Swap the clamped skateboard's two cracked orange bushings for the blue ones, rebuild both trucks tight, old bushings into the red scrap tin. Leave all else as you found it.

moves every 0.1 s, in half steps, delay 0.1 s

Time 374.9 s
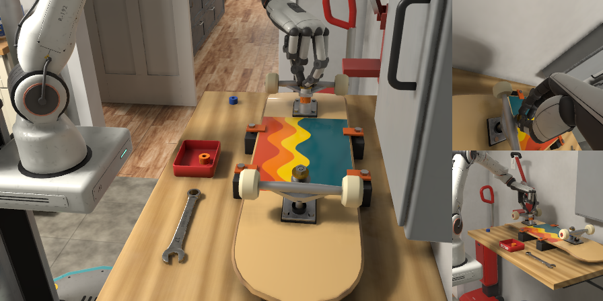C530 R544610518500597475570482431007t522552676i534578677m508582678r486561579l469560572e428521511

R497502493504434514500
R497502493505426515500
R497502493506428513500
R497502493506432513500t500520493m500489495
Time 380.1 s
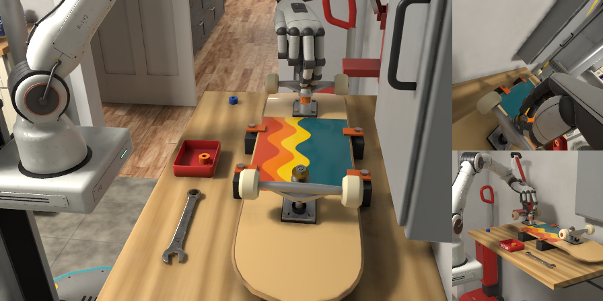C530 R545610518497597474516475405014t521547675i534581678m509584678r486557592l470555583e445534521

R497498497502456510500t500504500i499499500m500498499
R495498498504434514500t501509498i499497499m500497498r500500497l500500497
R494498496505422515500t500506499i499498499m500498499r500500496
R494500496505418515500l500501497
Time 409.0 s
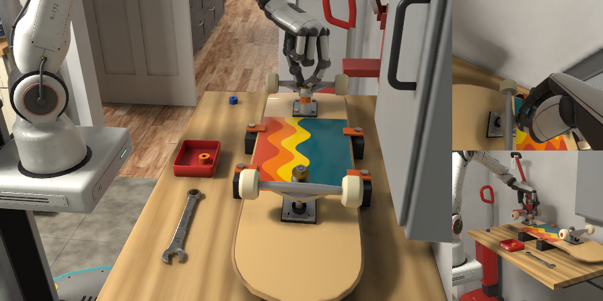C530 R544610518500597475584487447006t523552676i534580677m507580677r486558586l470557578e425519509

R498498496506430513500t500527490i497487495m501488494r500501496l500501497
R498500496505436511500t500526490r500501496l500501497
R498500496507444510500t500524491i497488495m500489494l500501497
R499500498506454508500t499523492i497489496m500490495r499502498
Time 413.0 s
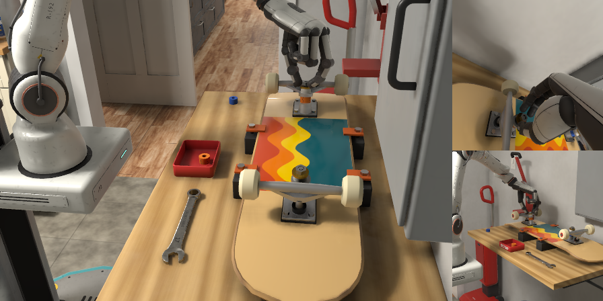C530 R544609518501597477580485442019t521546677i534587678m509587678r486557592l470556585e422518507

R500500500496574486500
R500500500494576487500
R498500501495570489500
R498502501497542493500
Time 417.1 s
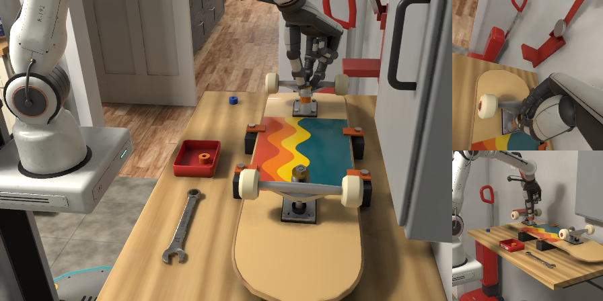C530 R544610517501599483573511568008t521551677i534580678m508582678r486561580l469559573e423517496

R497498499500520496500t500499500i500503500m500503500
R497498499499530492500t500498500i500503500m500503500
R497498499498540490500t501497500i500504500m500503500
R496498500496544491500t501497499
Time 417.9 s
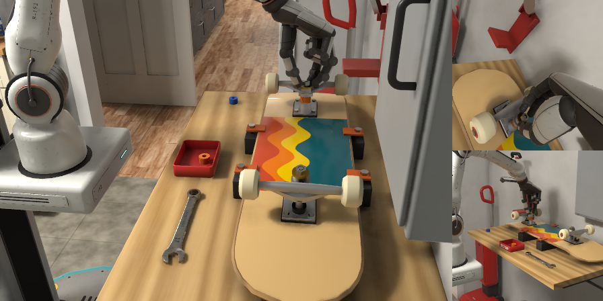C530 R544610517502598481596503526019t521546676i534586678m508587678r486561580l468559573e415515498

R497498499496546491500m501500500r500497509l502497505
R498498501495548489500l501498504
R498498501495552489500r500501505
R498498501494562487500r500500503l501500503
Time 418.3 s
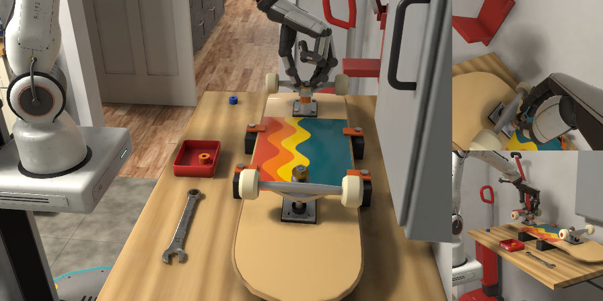C530 R544610518502598480599495488020t521546677i533587678m509587678r486557590l470555581e416515502

R498498501494572485500
R500498500493576483500r500499502l500501502
R500500500494576485500
R498500501495578485500
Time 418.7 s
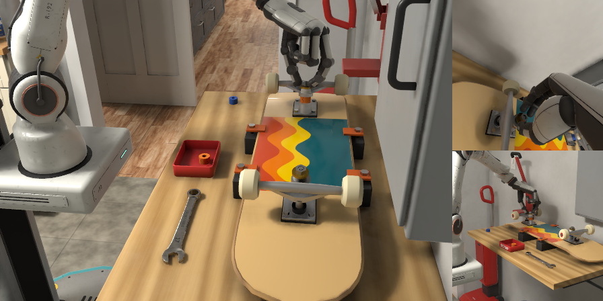C530 R544609518502597477583486445020t521546677i533587678m509587678r486557593l470555584e423518507

R498500501495578485500
R500500500494576487500
R500502500495570489500
R498504501498542494500
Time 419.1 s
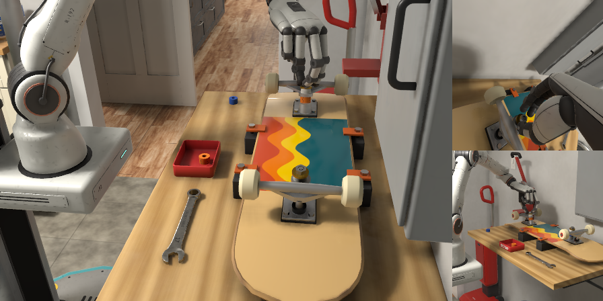C530 R545609518499597474532476408020t521546677i533587678m509587678r486557594l469555584e441531519

R496502500
hold
Rt500499500
hold
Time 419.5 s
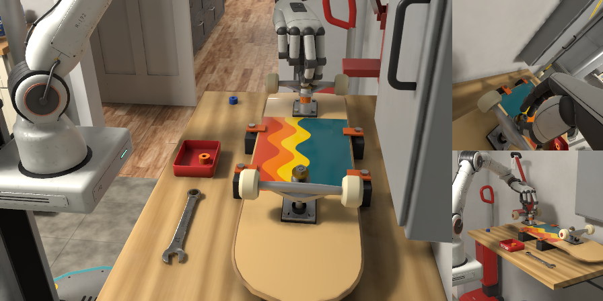C530 R544610518498597474520475405019t521547676i533587678m509587678r486557594l469555584e444533520

Rt500503500i500498500m500497500
R497498499501496502500t500504500i500496500m500495500
R498498496501492502500i500496500m500495500
R498496496501488502500t500504500i500496500m500499500
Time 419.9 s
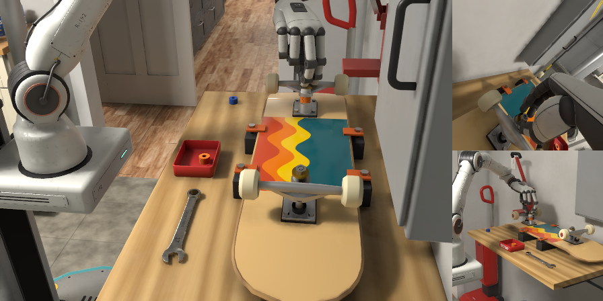C530 R545610518497597474521475406014t521549676i533585678m509584678r486557594l469555584e444533520

R497498497502478504500t501507498i500498499m499497498
R495498498501456508500t502520493i499493497m499491496r500500496l501501497
R496498495501436513500t503530488i498488495m499485493l501501496
R495498493504426514500r500500496
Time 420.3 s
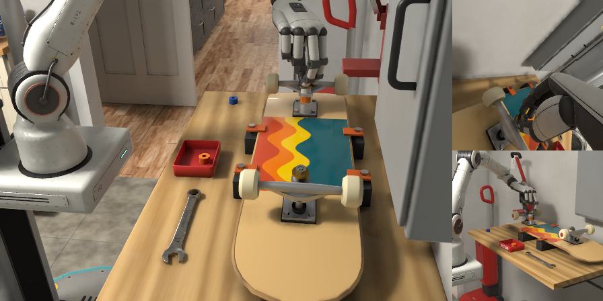C530 R545610518498597474540477411009t522551676i533581677m509583678r486557593l470556584e438528517

R497498493505424515500t502530488i497488496m499484492r500500496l501501497
R497498493504424514500r500500496l501501497
R498498494506426513500t501529489m500485493r500501496l501501497
R499498494506428513500t500528489i498489495m500486493r500501496l500501497
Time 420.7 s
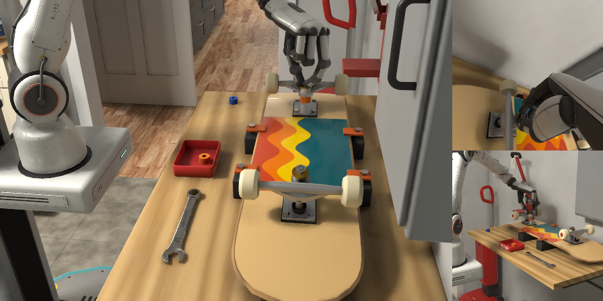C530 R544610518501597475587487452007t523553676i533580677m507582678r486558587l470557578e421517506

R499498494506432513500t500525490i498489496m500487494r499501496l500501497
R498498494507442510500t499524491i498491497r499501496l500501497
R500498496506452508500t499523491m501488494r499501497l500501497
R500498496506454508500t499522492r500502497l500501498
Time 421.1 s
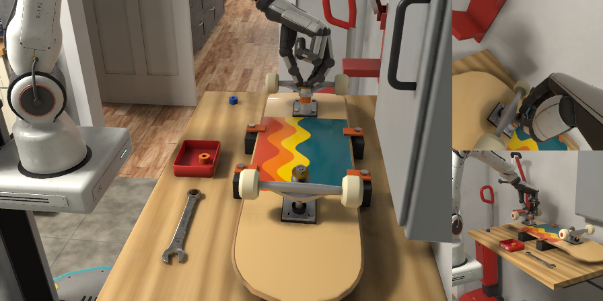C530 R544610518502598478600497496007t523553676i534581677m508582678r486559582l469559574e415515500

R500498496504456509500t499521492m500488494
R500498496504458509500i498492497r500502499
R500498496504458509500t499520493
R500498496506458508500
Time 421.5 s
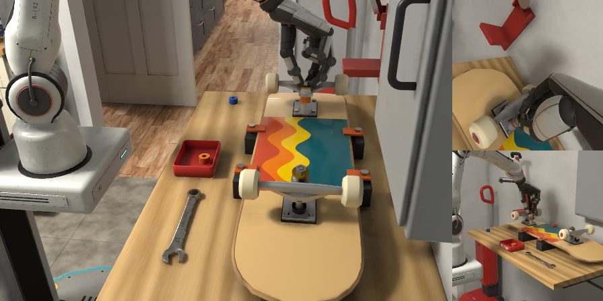C530 R544610517502598479596504529007t522553676i534580677m508582678r486561580l469560573e415515498

R501498497506458508500
R501498497504454509500
R501498497505452511500
R501496497504464509500
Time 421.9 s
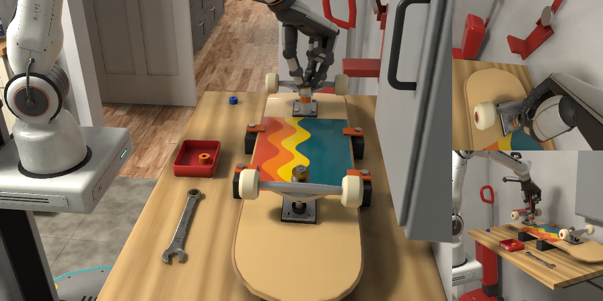C530 R544610517502598481583509555007t522552676i533580677m508582678r486561580l469560573e419516497

hold
hold
Rt499519493m500489494
R500498500502504499500t499509497i499496499m500494498
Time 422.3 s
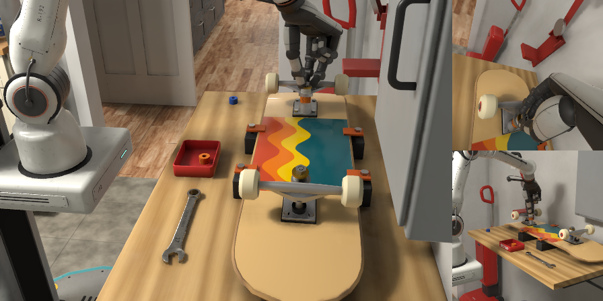C530 R544610517501598483573511567007t521552676i533580677m508582678r486561580l469560573e423517496

R500496500502508499500t500499500i500501500m500501500
R499496498499514498500
R499496498498518496500t500499500i500502500m500502500
R497496499499528494500t500499500i500502500m500503500
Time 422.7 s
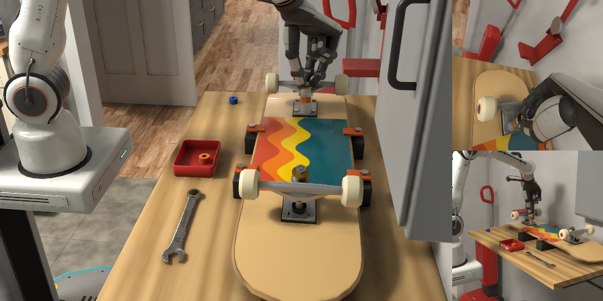C530 R544610517501598483578510562011t521550676i534582677m508583678r486561580l469560573e421516496

R497498499499538492500t500498500i500503500m500503500
R497498499496542491500
R496498500496542491500
R496498502498542490500m500501500r500500501l500500501
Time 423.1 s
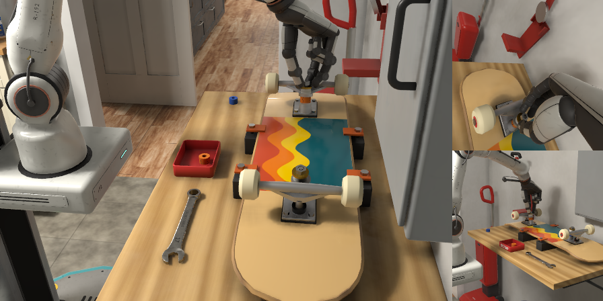C530 R544609517501598482593506537016t521548676i534585677m508586678r486561580l469560573e416515498

R498498501498542490500t500499500r500498506l500500504
R497500499496544491500t500498500i500501500m501501500r500498505l501497507
R497500499496546491500
R498500501495548489500i500501501r500499503l500499502
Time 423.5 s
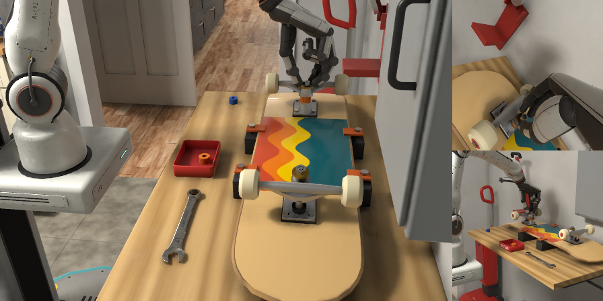C530 R544609517502598481599500510017t521547676i534585677m508587678r486559585l469559577e414515499

R498498501495550489500l500500502
R498498501494560487500r500500503l500500502
R498498501494572485500r500500503l500500502
R498500501494576485500i500501500r500500503l501500502
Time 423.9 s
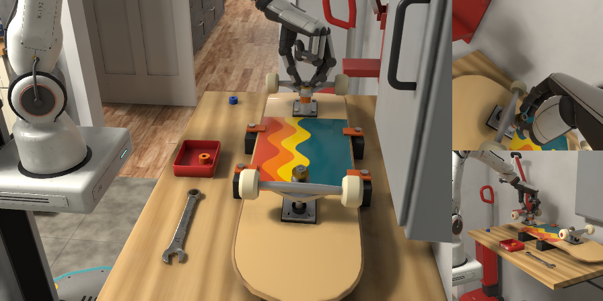C530 R544609518502598479595492471019t521546676i534586678m509587678r486558588l469557580e417516503

R500500500495576485500r500500503l501500502
R500500500496576486500r500500503
R498500501494578487500l500499501
R498502501494578487500r500499502l500499501
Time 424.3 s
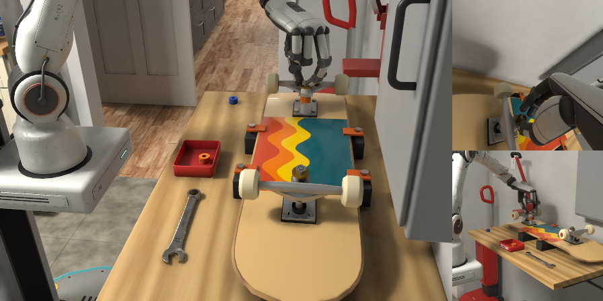C530 R545609518501597476563481425020t521546676i534587678m509587678r486558592l469557583e429522512

R498504501494576487500
R497504499497552493500l501499501
hold
R495500498499504503500
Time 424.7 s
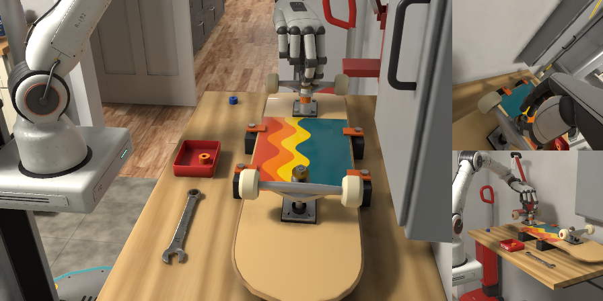C530 R545609518499597474517475405020t521546676i534587678m509587678r486557594l469556584e444533520

hold
hold
R497498499501496502500i500498500m500498500
R497498497501492502500t500503501i500494500m500495500
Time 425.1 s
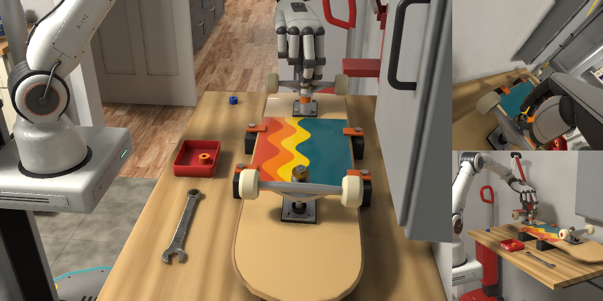C530 R545610518497596474516474405019t521547676i534587678m509587678r486557594l470555585e445534521

R497498497501488502500m500495500
R497498497502480504500t500504501i500495500m500495500
R497496497501458508500t501505498i499497499m500498499
R497498497503436512500t501506497m500498498r500500498l500501498
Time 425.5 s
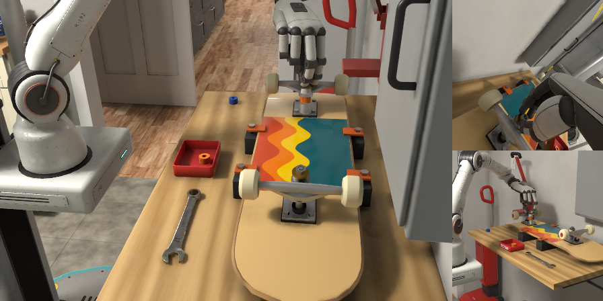C530 R545610518497596474525475406012t521548677i534582678m509582678r486557594l470555585e442532520

R496498495504424514500t501510497i499495499m500495498r500500496l500501497
R496498495505424515500t500511498m500494498r500500496l501500496
R496496495505422515500t500512498r500501496l500500497
R496498495506424513500t500512497i499495498m500493497l500501497
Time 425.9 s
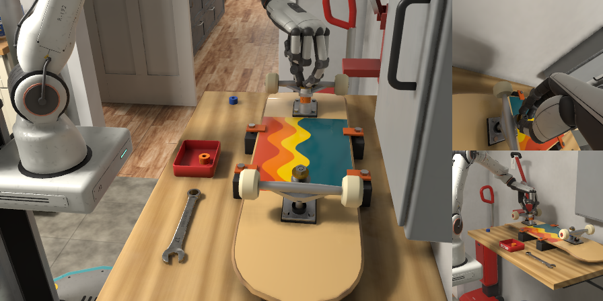C530 R544610518499597475576484437010t522550677i534580678m509582678r486557590l470556581e425519509

R496498495506426513500t500513496r499501497
R496498495506428513500t499514496i499494498r499501497l501501498
R496500495505438511500i499493498m499492497r500501496l501501497
R498500494506448508500t499513496r500501496l501501497
